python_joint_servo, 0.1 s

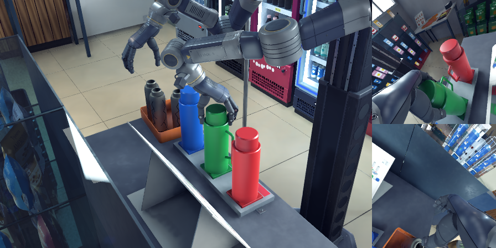R joints 77 39 -57 107 34 -87 7, 464 -394 301, 0 0 -100, 98 -18 0, 79, tips 15 0 124, 21 93 125, 4 93 125, -12 94 121, -27 92 108. L joints -31 74 -91 27 93 -111 -165, 404 -94 207, 0 0 -100, 72 -70 0, 67, tips 17 -6 125, 20 -88 125, 3 -88 125, -13 -81 122, -28 -84 109. Torso joints 797. Base. Camera 1020 658 844, -46 -69 -55, -81 59 -6
right.servo_j([1.335, 0.685, -0.988, 1.871, 0.601, -1.523, 0.122])
right.gripper.move(0.079)
right.move_thumb(0.015, 0.000, 0.124)
right.move_index(0.021, 0.093, 0.125)
right.move_middle(0.004, 0.093, 0.125)
right.move_ring(-0.012, 0.094, 0.121)
right.move_little(-0.027, 0.092, 0.108)
left.servo_j([-0.542, 1.297, -1.583, 0.469, 1.617, -1.944, -2.872])
left.gripper.move(0.067)
left.move_thumb(0.017, -0.006, 0.125)
left.move_index(0.020, -0.088, 0.125)
left.move_middle(0.003, -0.088, 0.125)
left.move_ring(-0.013, -0.081, 0.122)
left.move_little(-0.028, -0.084, 0.109)
torso.move(0.797)
base.move(0.000, 0.000, 0.000)

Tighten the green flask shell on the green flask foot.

right.gripper.move(0.078)
right.move_ring(-0.012, 0.094, 0.122)
right.move_little(-0.028, 0.095, 0.107)
left.servo_j([-0.546, 1.295, -1.587, 0.470, 1.613, -1.944, -2.886])
left.gripper.move(0.052)
left.move_thumb(0.012, -0.035, 0.121)
left.move_index(0.020, -0.071, 0.124)
left.move_middle(0.004, -0.078, 0.124)
left.move_ring(-0.012, -0.078, 0.122)
left.move_little(-0.027, -0.083, 0.109)
